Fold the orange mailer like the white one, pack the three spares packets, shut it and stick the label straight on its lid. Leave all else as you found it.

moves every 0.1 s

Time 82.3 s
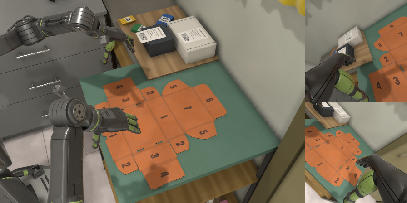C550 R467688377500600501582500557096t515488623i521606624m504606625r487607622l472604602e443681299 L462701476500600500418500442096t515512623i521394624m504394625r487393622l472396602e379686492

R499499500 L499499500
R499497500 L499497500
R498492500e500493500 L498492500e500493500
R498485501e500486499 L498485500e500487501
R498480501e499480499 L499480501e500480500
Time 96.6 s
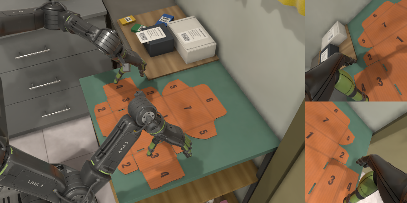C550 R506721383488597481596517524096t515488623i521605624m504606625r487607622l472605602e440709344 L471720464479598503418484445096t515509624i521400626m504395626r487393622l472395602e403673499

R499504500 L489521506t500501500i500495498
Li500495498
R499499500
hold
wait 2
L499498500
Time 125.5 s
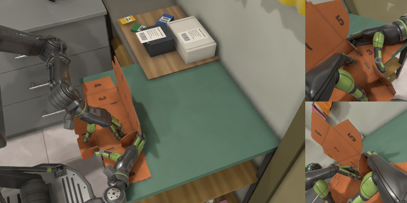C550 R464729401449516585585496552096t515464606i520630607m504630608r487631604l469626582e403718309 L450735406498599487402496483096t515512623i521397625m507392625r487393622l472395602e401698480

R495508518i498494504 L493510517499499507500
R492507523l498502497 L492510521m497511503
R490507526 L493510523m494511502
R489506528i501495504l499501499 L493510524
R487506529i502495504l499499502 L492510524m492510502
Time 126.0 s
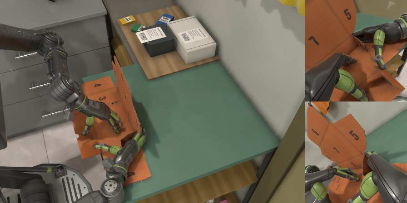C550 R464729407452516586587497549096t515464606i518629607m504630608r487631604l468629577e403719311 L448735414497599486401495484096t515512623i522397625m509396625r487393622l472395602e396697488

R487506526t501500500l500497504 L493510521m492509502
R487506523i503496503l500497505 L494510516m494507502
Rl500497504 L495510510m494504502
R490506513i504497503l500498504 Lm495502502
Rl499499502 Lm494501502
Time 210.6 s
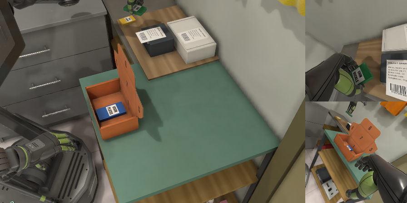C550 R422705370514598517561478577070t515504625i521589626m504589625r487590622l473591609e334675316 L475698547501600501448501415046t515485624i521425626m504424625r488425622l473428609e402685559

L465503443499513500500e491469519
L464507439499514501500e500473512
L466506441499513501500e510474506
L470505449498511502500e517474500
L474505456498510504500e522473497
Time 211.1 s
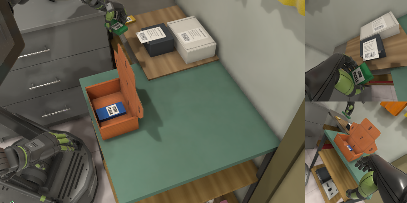C550 R422704370514598517561478577070t515504625i521589626m504589625r487590622l473591609e334675316 L456700517500600501429501429046t515485624i521425626m504424625r488425622l473428609e404670564

L476505459499510505500e527473493
L479504463500509506500e531472487
L482503467501507508500e533473483
L483503469502507509500e534475477
L484503470503507509500e533481475
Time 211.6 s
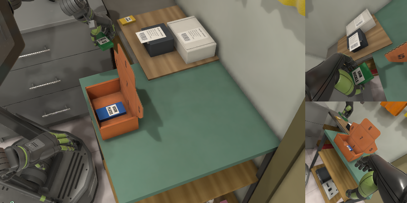C550 R422705370514598517561478577070t515504625i521589626m504589625r487590622l473591609e334675316 L444703498488599504420493441046t515485624i521425626m504424625r488425622l473428609e421656556

L482503460503508507500e541481461
L479504444502511502500e551478439
L487503437499511494500e547473431
L502501439493508487500e532466435
L516500442491506488500e519461441
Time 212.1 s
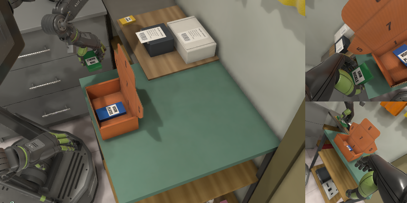C550 R422704370514598517561478577070t515504625i521589626m504589625r487590622l473591609e334674316 L438705469494600505411497455046t515485624i521425626m504424625r488425622l473428609e443642525

L525501444494505494500e511463446
L530500444497505498500t501485498e507477450
L531502444499505499500e506496454
L524512455499504500500
L514525473e505526477
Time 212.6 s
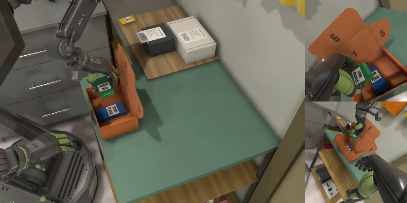C550 R422705370514598517561478577070t515504625i521589626m504589625r487590622l473591609e334675316 L453708439500600501407500463046t515485624i521425626m504424625r488425622l473428609e447634499

L506524489499501500500
L501512498
hold
hold
hold
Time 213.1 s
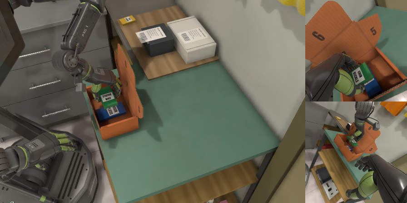C550 R422705370514598517561478577070t515504625i521589626m504589625r487590622l473591609e334674316 L454714436500600500407500464046t515485624i521425626m504424625r488425622l473428609e448640496

hold
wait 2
L499499502
hold
hold
L500501501
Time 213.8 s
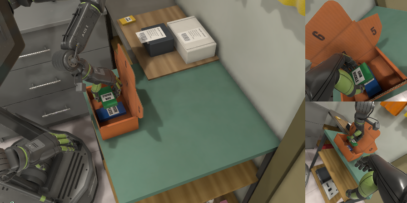C550 R422705370514598517561478577070t515504625i521589626m504589625r487590622l473591609e334674316 L454714436500600500407500464046t515485624i521425626m504424625r488425622l473428609e448640496

L501512500
L501523498
L501529499
L500528500
L499523501
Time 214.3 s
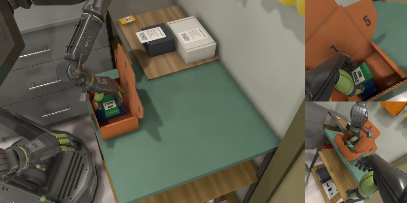C550 R422705370514598517561478577070t515504625i521589626m504589625r487590622l473591609e334674316 L455726435499600500407500464046t515485624i521425626m504424625r488425622l473428609e448648494

L499516501e500508496
L499511501
L499508501
L499504501
hold
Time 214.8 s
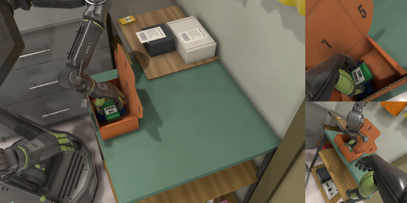C550 R422705370514598517561478577070t515504625i521589626m504589625r487590622l473591609e334675316 L455732435501600500407501464046t515485624i521425626m504424625r488425622l473428609e448651493

hold
L499501501t501492500i500504500m500502500r500501500
L499500501t500499500i500500501m500501500r500500501
L499499501t500502500i500498500m500498500r500498500l500498500
Lt500504500i500496500m500496500r500495500l500495500
Lt500504500i500492499m500493500r500493499l500488500
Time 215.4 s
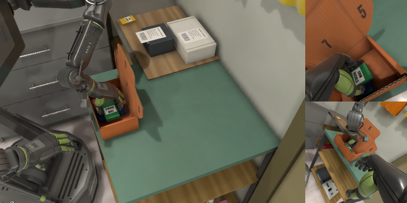C550 R422705370514598517561478577070t515504625i521589626m504589625r487590622l473591609e334675316 L455732435500600500407500464052t515489625i521422626m504421625r487421622l473424609e448651493

Li500492499m500495500
Lt500500499i500493499r500497500l500493500
Lt500499500i500498500
L499495501t500502500i500498500m501495500r500496500l500496500
L500475501
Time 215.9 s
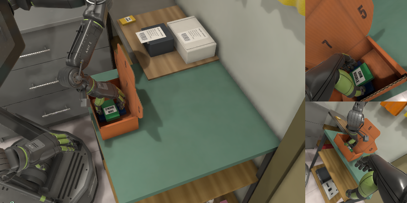C550 R422705370514598517561478577070t515504625i521589626m504589625r487590622l473591609e334675316 L455730435500600500407500464061t515491624i521414625m504415625r487415622l473412609e448651493

L499452502i500499500m500497500e500469509
L496443508e498462513
L490447517
L480464537
L471480554
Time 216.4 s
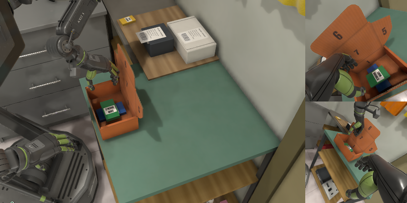C550 R422705370514598517561478576070t515504625i521589626m504589625r487590622l473591609e334675316 L449705447500600500407500464064t515492624i521413625m504414625r487413621l473412609e447635504

L467493563502499503500e489492549
L467500564505499506500e486495548
L474502562509496513500e482497547
L483502561511491518500e478499549
L496500563507483513500e470502556
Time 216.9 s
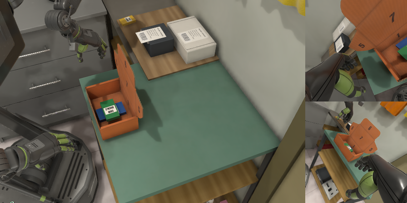C550 R422705370514598517561478576070t515504625i521589626m504589625r487590622l473591609e334675316 L436705480480597511412487454064t515492624i521414625m504414625r487413621l473412609e438632532

L506499566502476504500e460506560
L512497564499474496500e454509556
L514496559499474490500
L513496554499474486500
L513496551500475484500
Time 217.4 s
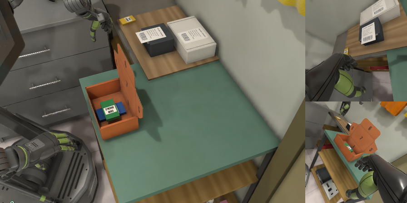C550 R422705370514598517561478577070t515504625i521589626m504589625r487590622l473591609e334675316 L443703512491600500443495418064t515492624i521414625m504414625r487413621l473412609e414638561

L516497553501474488500
L518497557501471494500
L519496560501470498500
L519496560501471499500
L519497560501471499500
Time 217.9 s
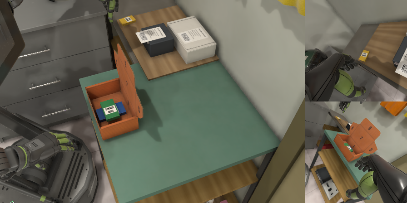C550 R422704370514598517561478577070t515504625i521589626m504589625r487590622l473591609e334675316 L453702544500600499493499400064t515492624i521414625m504414625r487413621l473412609e398644571

L519498559501471500500e497498500
L519503555501472500500e506497498
L518509551501474499500e510498496
L516517547501477500500e515498494
L514521540501480500500e519499492
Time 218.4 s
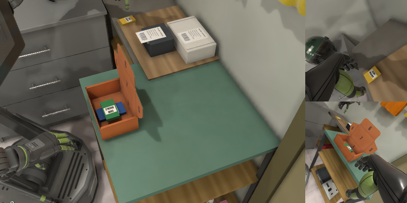C550 R422704370514598517561478577070t515504625i521589626m504589625r487590622l473591609e334675316 L462707573499600499541499409064t515492624i521414625m504414625r487413621l473412609e400644570

L509514523501488499500
L504504507501496499500
hold
hold
hold
